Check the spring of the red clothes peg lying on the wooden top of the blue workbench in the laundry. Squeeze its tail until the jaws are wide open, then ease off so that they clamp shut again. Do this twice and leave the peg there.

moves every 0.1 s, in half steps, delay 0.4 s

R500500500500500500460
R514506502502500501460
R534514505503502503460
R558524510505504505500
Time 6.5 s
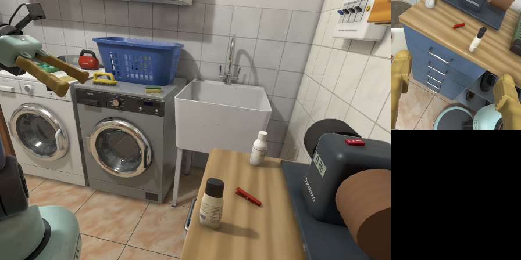C525 R441532366585552508511498401100e423503322

R577534515507504506460
R589540516507504506460
R595544516509506506460
R597548516510506509460
R597548516510504509460
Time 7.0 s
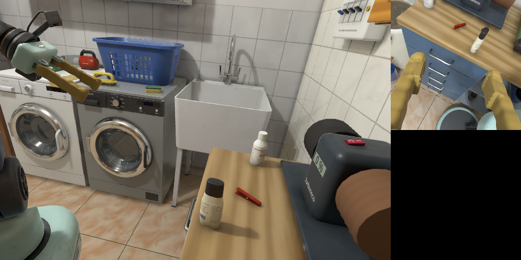C525 R452537368583555508509501400060e428501319

R597550518509504506460
R595552518509504506479
R595554518509506506500
R593556517511506507500
R593558517511504507500
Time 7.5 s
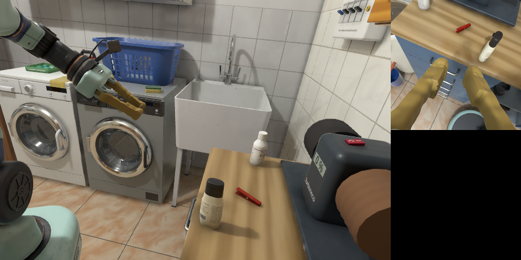C525 R477549372580560507503509400003e433501319

R591560517511504507500
R591562517509504506500
R589566516509504506500
R583564514511506507500
R577562513509506506500
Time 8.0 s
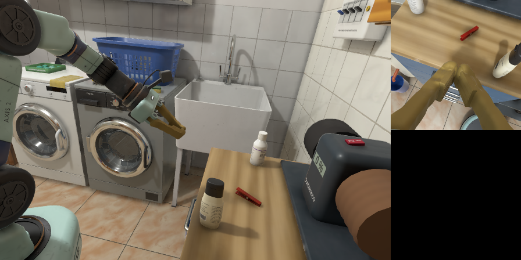C525 R502564377576565508496517401000e441504329

R565554512507504506500
R549542509507502504500
R529526506
R512510503
hold
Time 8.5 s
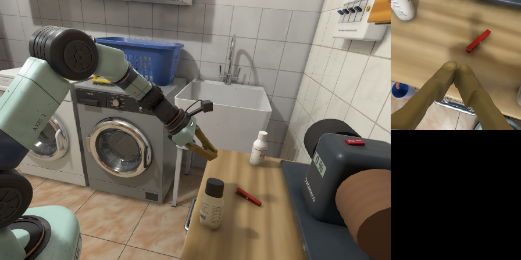C525 R523581380572569508490522403000e455514339

hold
hold
R522510494
R547520488
R561530481
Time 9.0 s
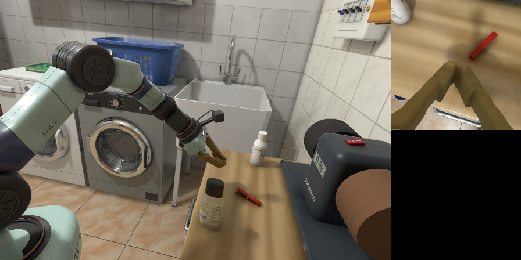C525 R526584381571569510489525404000e458517340

R563534482
R550536485
R534532489
R520524495
R509518498
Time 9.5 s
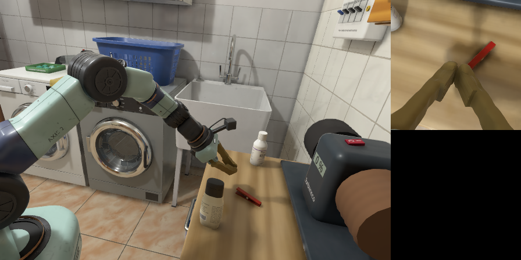C525 R538590377571570510489525404000e465523341

R502516501
R500516500
R500514500
R500514500
R502516501
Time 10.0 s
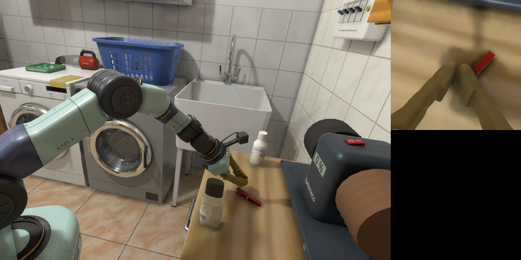C525 R543596376571569510489525404000e469527341

R502520501
R502524501
R504526501
hold
R504518499
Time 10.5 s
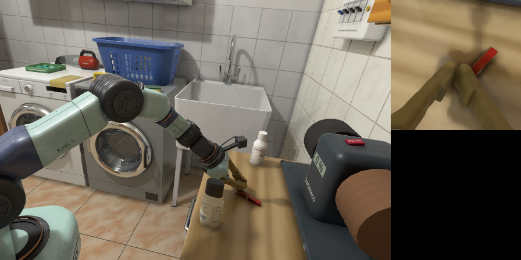C525 R543598376572569510490525404000e469529342

hold
hold
R504522499
R504526501
hold
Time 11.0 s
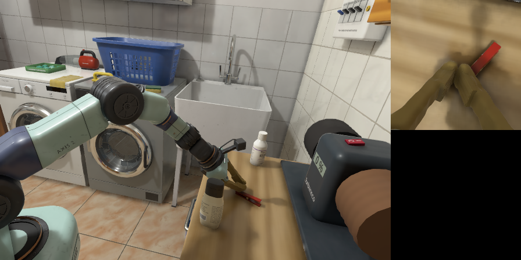C525 R542600376572569510490525404000e470531342

hold
R504516499
R504508499
R504500499
R502496499
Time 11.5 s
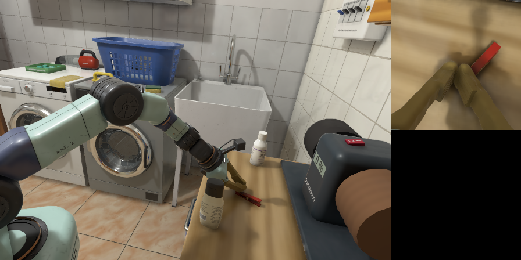C525 R542600376572568511490525404000e470531343

R502494499
R502492501
R502492501
hold
R498502499
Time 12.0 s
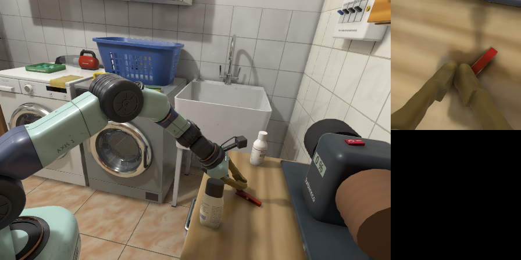C525 R543598376572569510490525404000e469529342

R500510500
R500516500
R502516501
R502522501
R502526501
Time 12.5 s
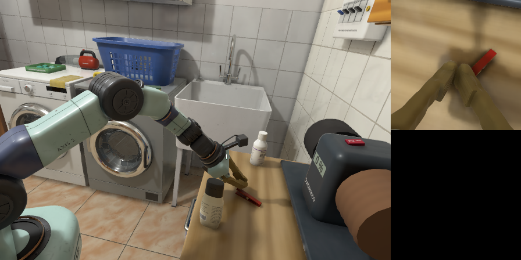C525 R543598376571569510490525404000e469529342

R504528501
R504528501
R504524501
hold
hold
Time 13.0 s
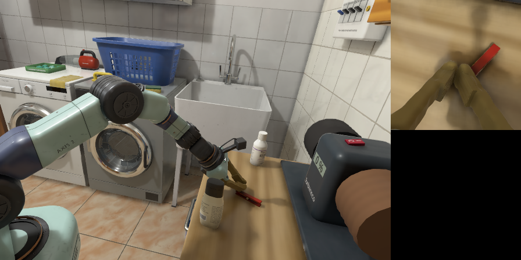C525 R542600376572569510490525404000e470530342

R504516501
R504506499
R504498499
R502492499
R500480500
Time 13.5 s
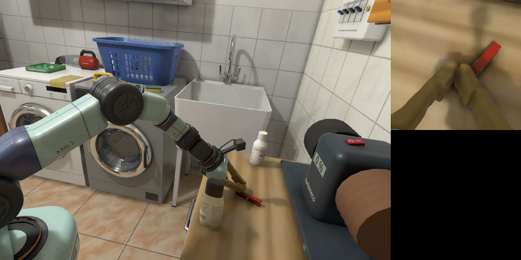C525 R542600376572568510490525404000e470531342

R499466502499500502540
R494440500500500500540
R486424496500500500540
R481420495500500500540
R480426497500500500540
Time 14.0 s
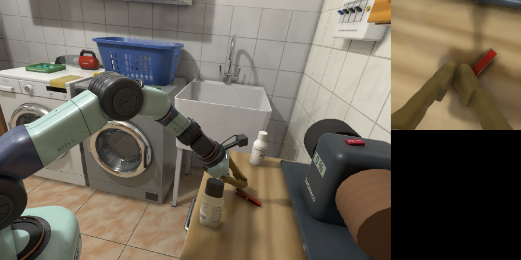C525 R543596376571569510489525404000e469528341

R482442497500500500540
R485458496500500500540
R492476498500500500522
hold
hold
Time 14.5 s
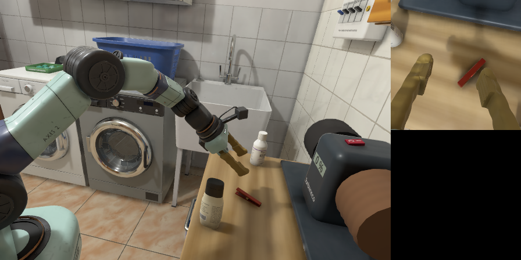C525 R538576375571569510490525404078e462517336

R500502500
hold
hold
hold
hold
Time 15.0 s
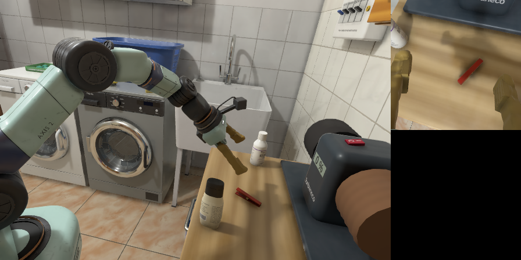C525 R537573375571570510490525404100e460515335

hold
hold
hold
hold
hold
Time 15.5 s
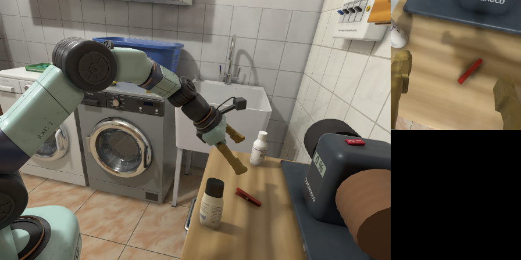C525 R537573375571569510490525404100e460515335

hold
hold
hold
hold
hold
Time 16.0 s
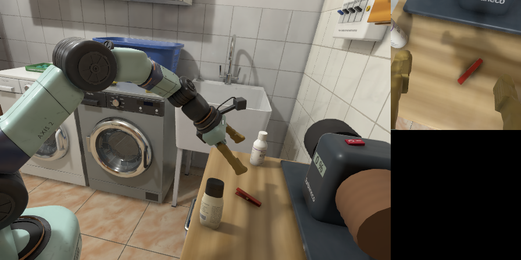C525 R537573375571570510490525404100e460515335

done
